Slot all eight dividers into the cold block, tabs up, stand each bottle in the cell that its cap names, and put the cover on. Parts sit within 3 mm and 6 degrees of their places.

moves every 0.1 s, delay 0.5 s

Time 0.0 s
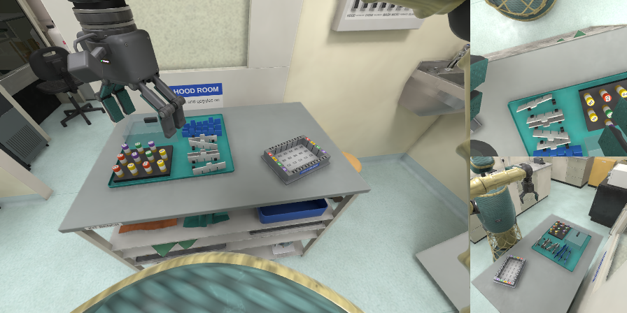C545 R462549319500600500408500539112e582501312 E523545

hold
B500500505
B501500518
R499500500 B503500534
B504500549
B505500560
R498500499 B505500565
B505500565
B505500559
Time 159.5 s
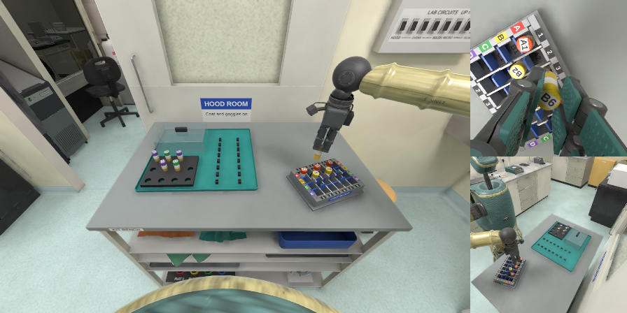C541 R586596370499600500543500590019e668541280 E511542

R505509500
hold
hold
hold
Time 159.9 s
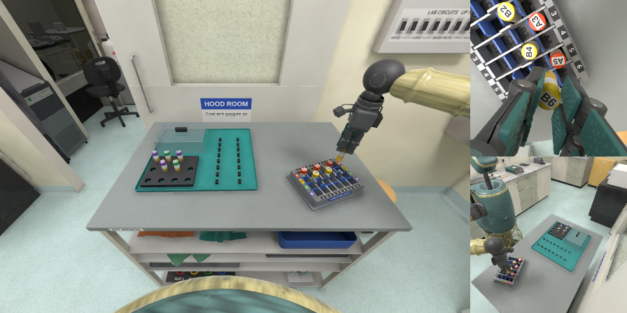C541 R604599369499600500543501590019e674547271 E511542

hold
hold
R498499500
hold
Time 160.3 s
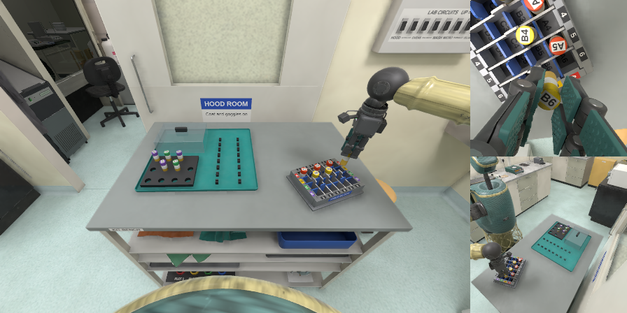C541 R607603369500600500543500590019e675548270 E511542

hold
R499500500
hold
R499501500
R499505500501500499500
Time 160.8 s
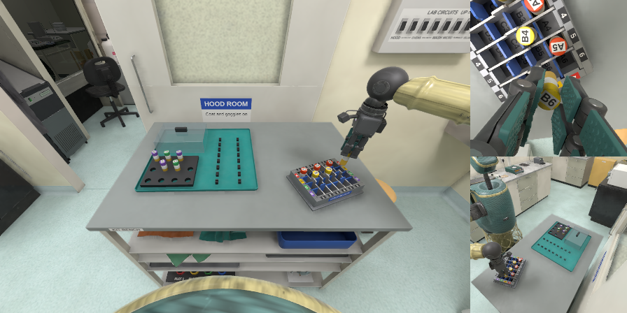C541 R606602369500600500543500590019e674547271 E511542

R500511499
R500515499
R499517499
R499518500
R499517500
R499517500
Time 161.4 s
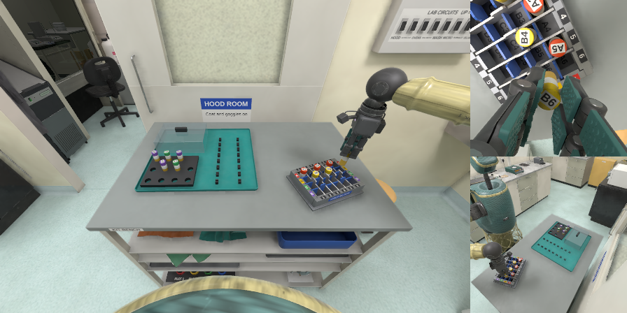C541 R606604369501600500543499590019e675548271 E511542

R499516500
R500513500
R500509500
R500505500
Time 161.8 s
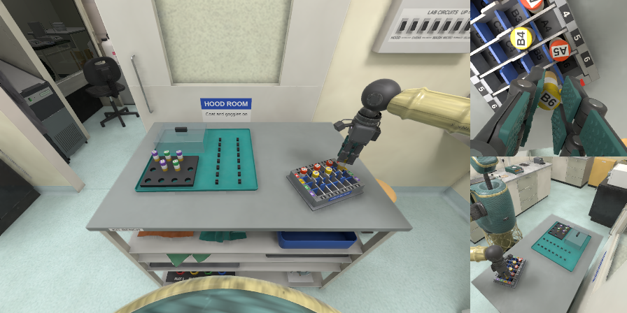C541 R606612369501600500543499590019e675550271 E511542

R499501500e501505500
hold
hold
R500500500500500500510
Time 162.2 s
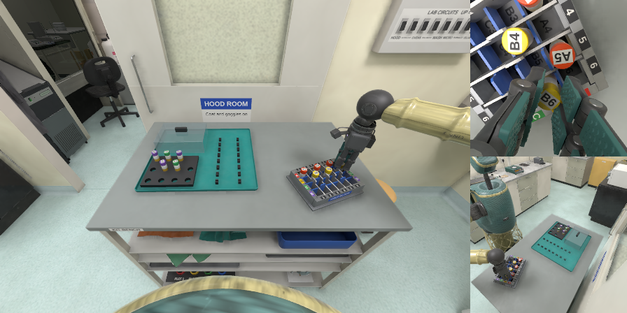C541 R606618369501600500543499590019e675552271 E511542

hold
hold
hold
R499498500
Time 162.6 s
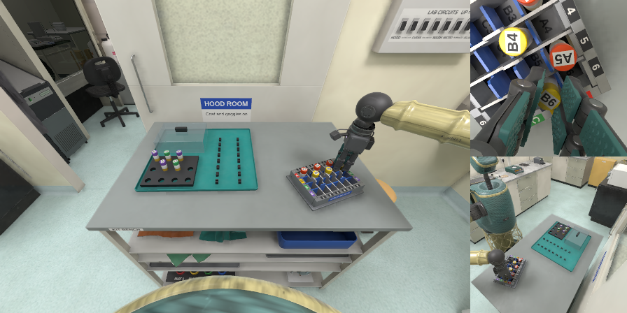C541 R606619369501600501543499590019e675553271 E511542

R499491500
R496484500
R482481500
R466482501
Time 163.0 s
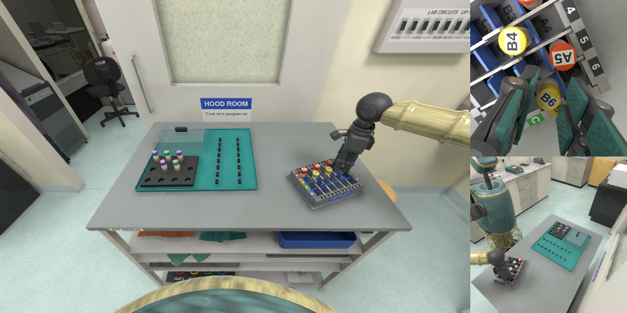C541 R606619369501600501543499590030e676554271 E511542

R454488503
R449493503
R447496502e480492532
R448497502
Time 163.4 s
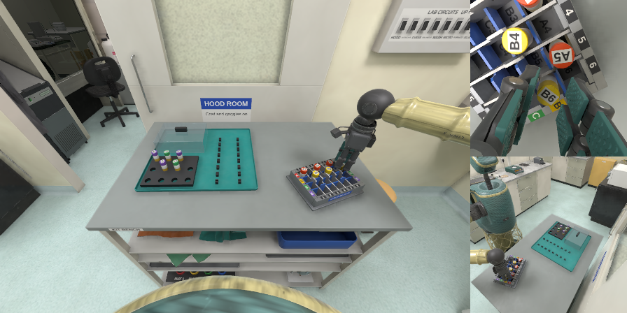C541 R605615369501600501543499590030e674551273 E511542

R448499502
R447499502
R447499503
R448500503e471495532
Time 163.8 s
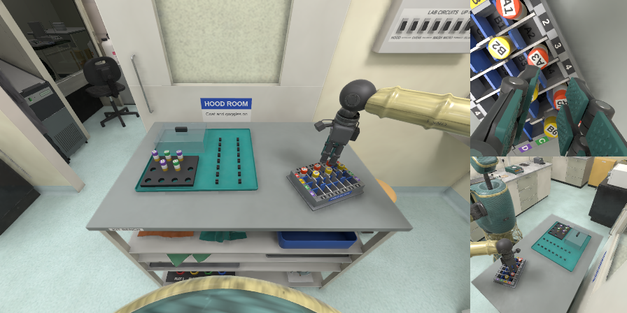C541 R585610370501600501543499590030e666545285 E511542

R449500502
R449500502500500501500
R448499503
R447499502
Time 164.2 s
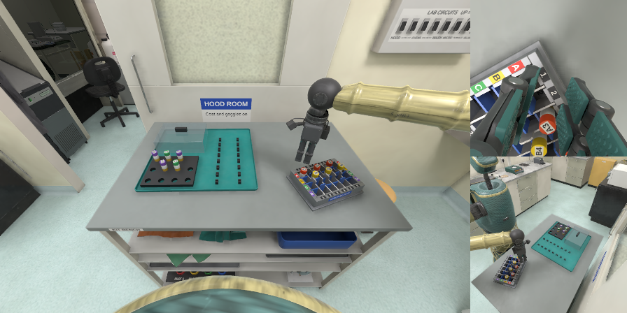C541 R562609371501600501543499590030e654541300 E511542

R448500502e463497528
R448500503e462499527
R448500502e460498525
R448499502
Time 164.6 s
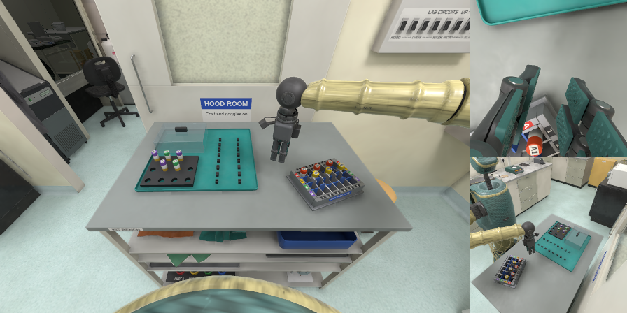C541 R539609373501600500543499590030e639537314 E511542

R448499502500500501500
R448499503
R448500503
R448500502
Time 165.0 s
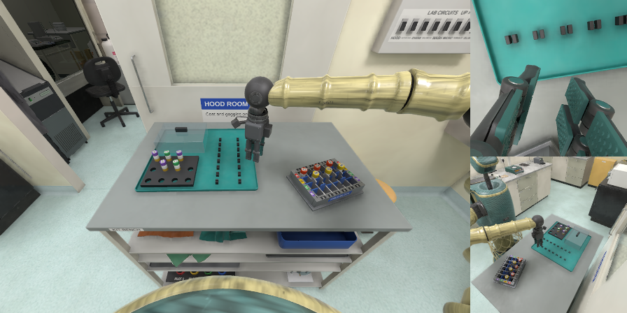C541 R516609374501600500543499590030e621536326 E511542

R448500502e454503516
R448500503
R448501503
R449502502
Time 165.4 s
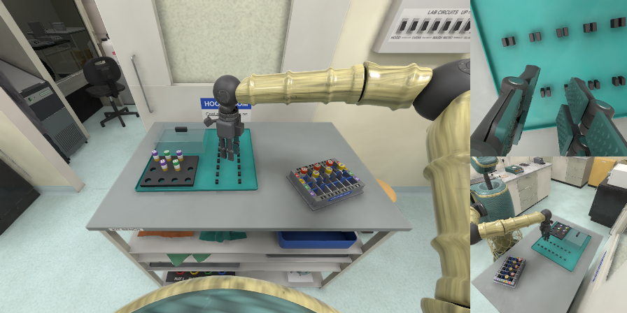C541 R493609375501600500543500590030e602534335 E511542

R452504502
R456506502
R464508502
R473509501
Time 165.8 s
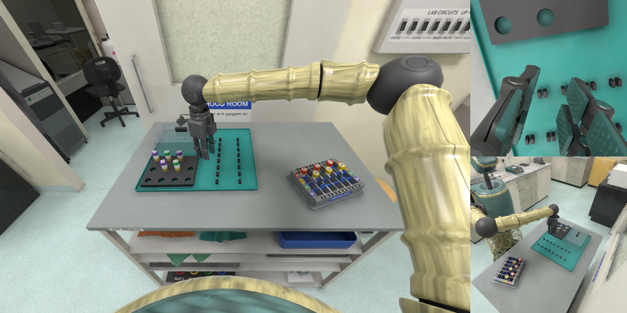C541 R470609376501600500543500590030e580535341 E511542

R485508501
R493507500
R499504500
R500502500
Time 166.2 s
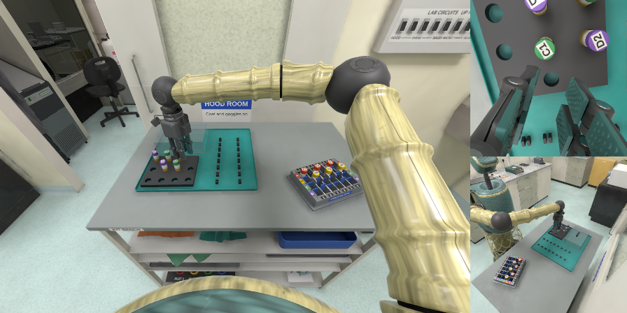C541 R450611377501600500543500590030e562537343 E511542

hold
hold
hold
hold
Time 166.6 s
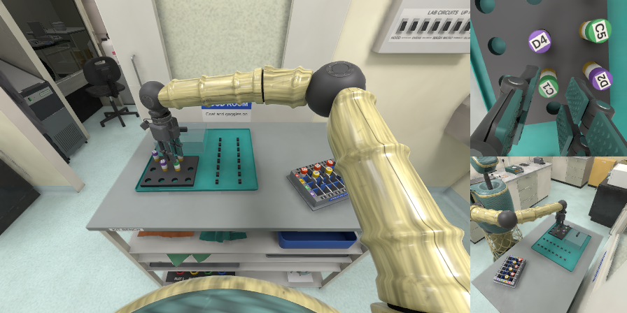C541 R444614378500600500543500590030e557539344 E511542

R501500500
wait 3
R500507500
R500514500
R500515500
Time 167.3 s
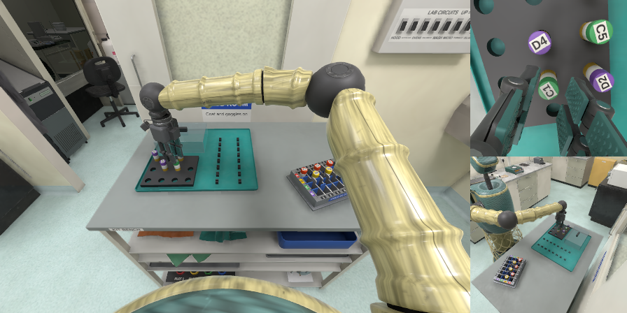C541 R444615378500600500543499590030e558539344 E511542

R500510499
R500505499
hold
hold
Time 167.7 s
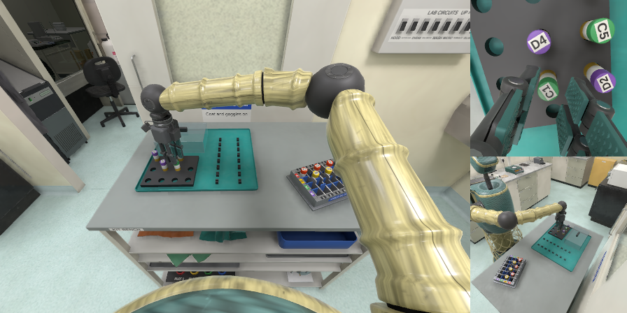C541 R444618378500600500543500590030e558541345 E511542

hold
R500499500500500500487
hold
R500500500
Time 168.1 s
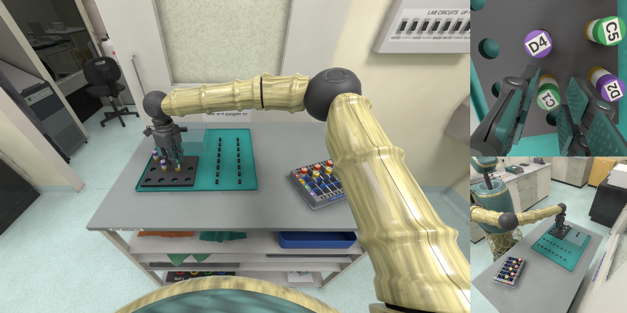C541 R444621378500600500543499590030e558542345 E511542

hold
hold
R500500499500500500497
hold
hold
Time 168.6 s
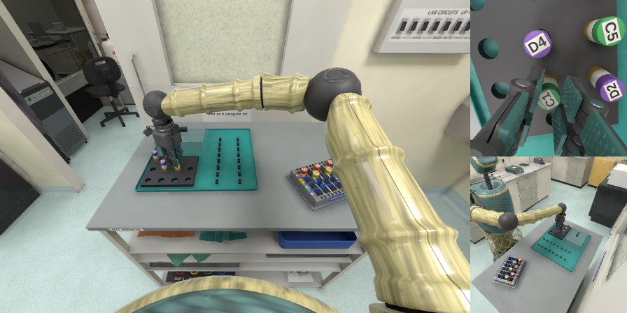C541 R444621378500600500543500590019e558542345 E511542

R500500500
R500496500
R500488500
R508480498
R521475495
R535477493
R546483491
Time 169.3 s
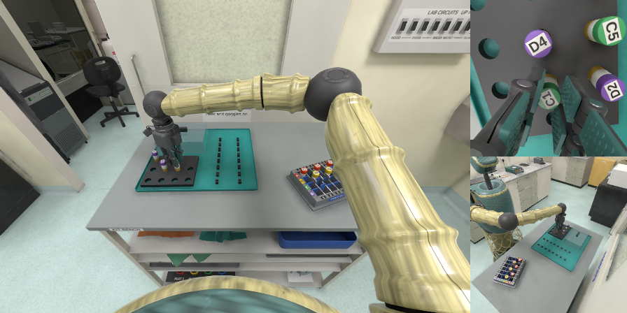C541 R444621378500600500543500590019e558542345 E511542

R552488489
R554491488e555495489
R554493488
R553494489
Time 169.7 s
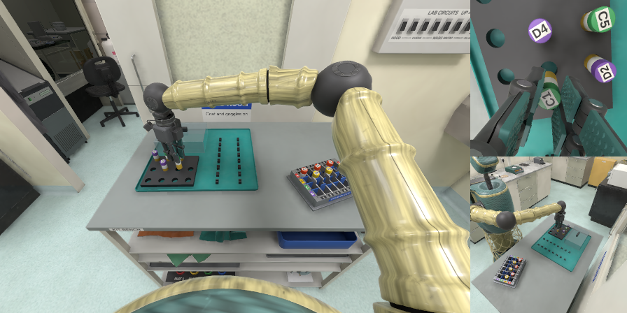C541 R450612376500600501543499590019e567536343 E511542

R553494488
R553494488
R554495489
R554495489e549503477
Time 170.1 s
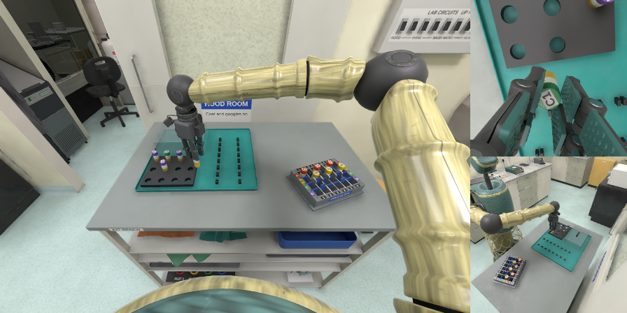C541 R473607372500600501543499590019e590533338 E511542

R554495488
R554495488
R553495489
R553494489e544505467
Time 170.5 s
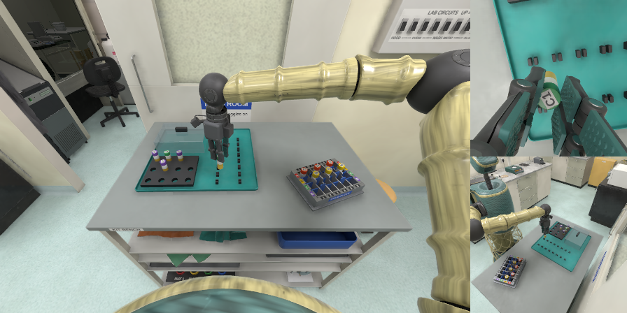C541 R496604366499600501543499590019e612531329 E511542

R554494488e542507466
R553495488e541507464
R553495489e540508462
R553496489e538510460
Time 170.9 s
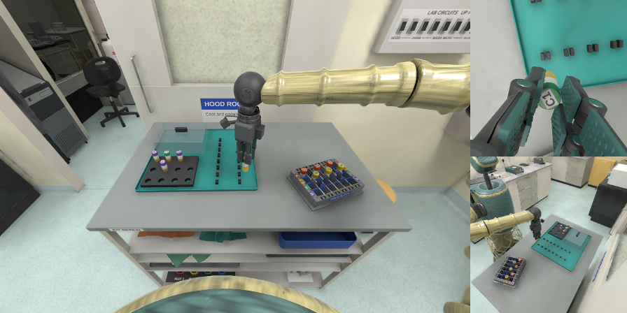C541 R519602361499600501543500590019e633532316 E511542

R552497489e535510460
R551499489e532511460
R544502491e526510465
R534506493e520512473
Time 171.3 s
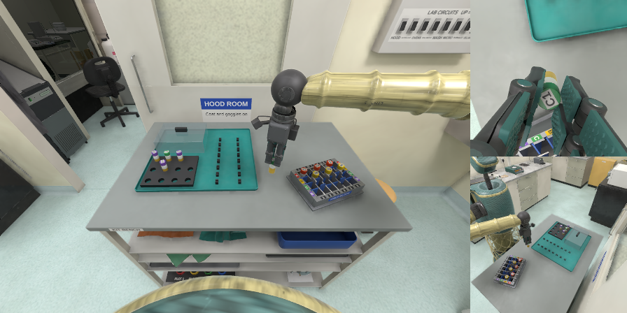C541 R542600356499600501543500590019e652535300 E511542

R523507495
R513508497
R505506499
hold
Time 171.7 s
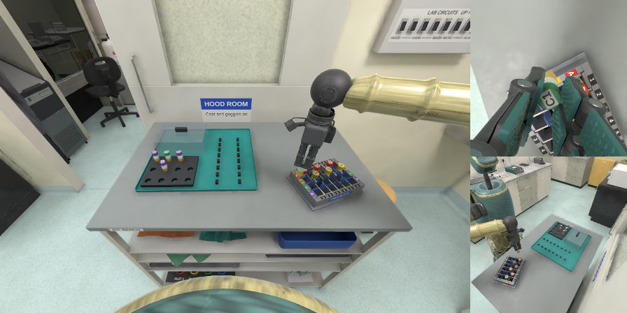C541 R565599351499600501543500590019e666540283 E511542

hold
hold
R500500500
R500501500
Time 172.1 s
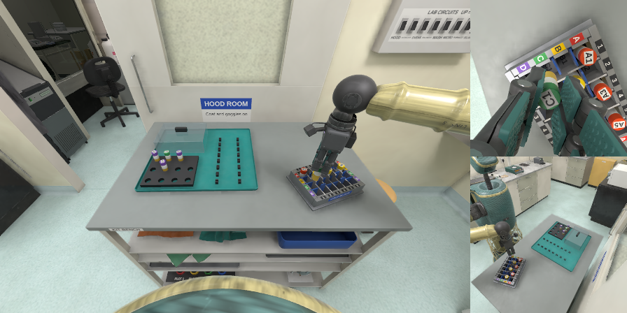C541 R574602349499600500543500590019e670543277 E511542

R500506500
R499512500501500500500
R499515500
R500516500
R499517500
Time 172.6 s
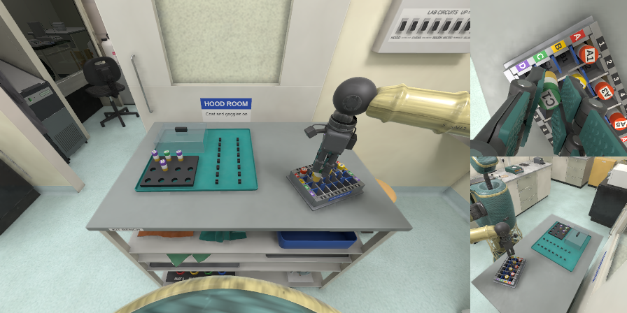C541 R574602349500600500543500590019e670543277 E511542

R499518500
R500517500
R500516500
R500513500
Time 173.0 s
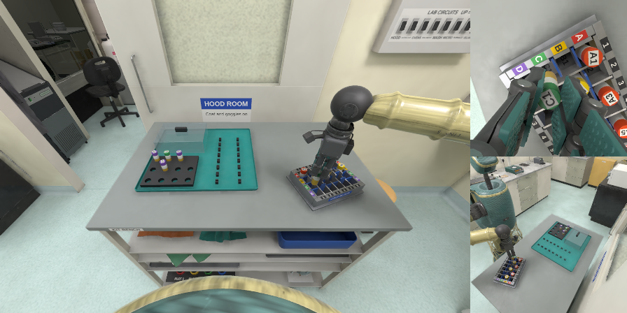C541 R574609349500600501543499590019e671546278 E511542

R499509500e501508502
R499505500e501506501
hold
hold
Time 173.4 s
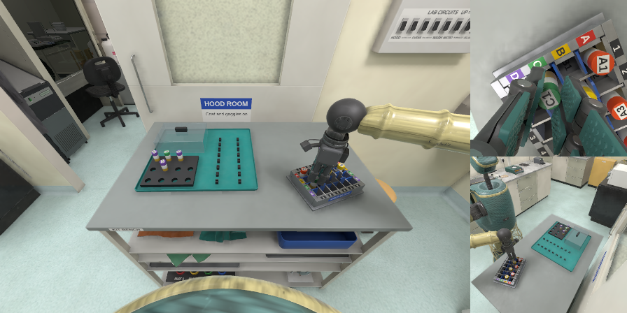C541 R574616349500600501543499590019e671548279 E511542

hold
R499500500500500500510
hold
hold
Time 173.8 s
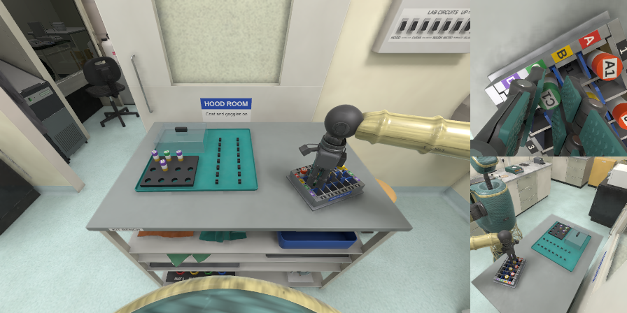C541 R574619349500600501543499590019e671550279 E511542

R500500500
R499495500
R499487500
R489482503
R471482508
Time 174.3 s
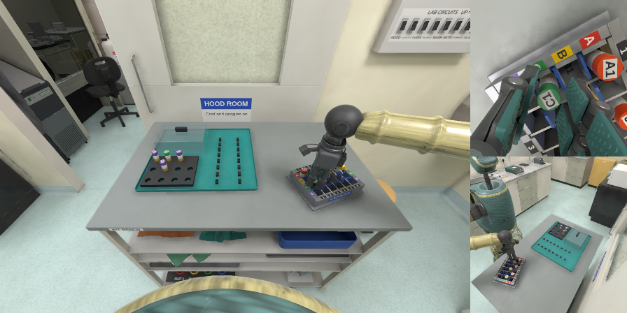C541 R574619349500600501543499590029e671550279 E511542

R457485513
R450491515e469487542
R448495515e465491544
R447497515e462491543
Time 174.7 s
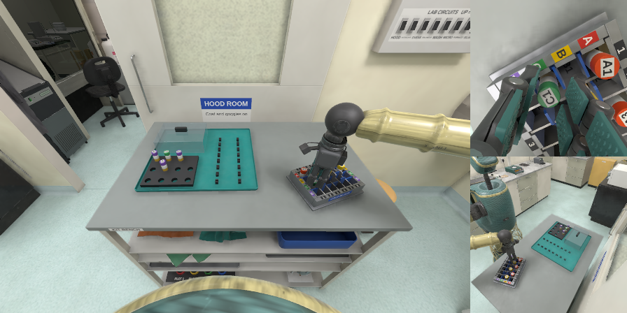C541 R573615350500600501543499590029e670548280 E511542

R446499516
R446499515500500501500
R447499515
R448500516e457497534
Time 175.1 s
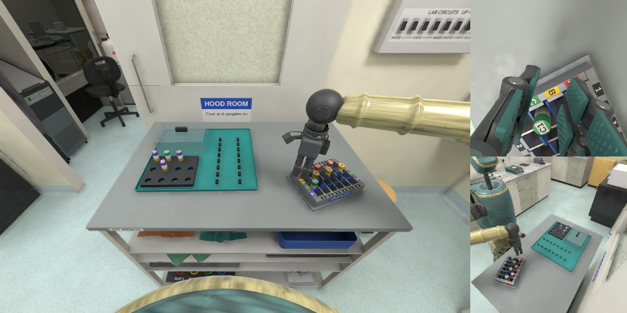C541 R555610355500600501543499590029e656542298 E511542

R447500516e455499533
R447500516e454498530
R447499515e453498527
R447500515e452500525
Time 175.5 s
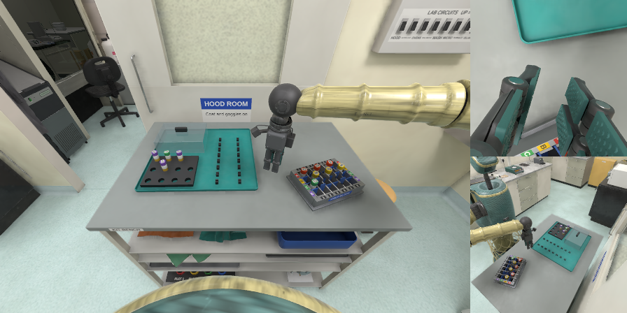C541 R531609362500600500543500590029e638537315 E511542

R447500516e451500523
R448500516e451501520
R447499516e449501518
R448499516500500500500e449503516
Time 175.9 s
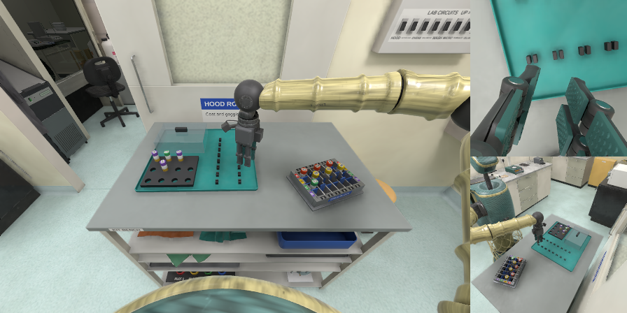C541 R508609369500600500543500590029e617536329 E511542

R448499516
R447500516
R448500516
R448501516
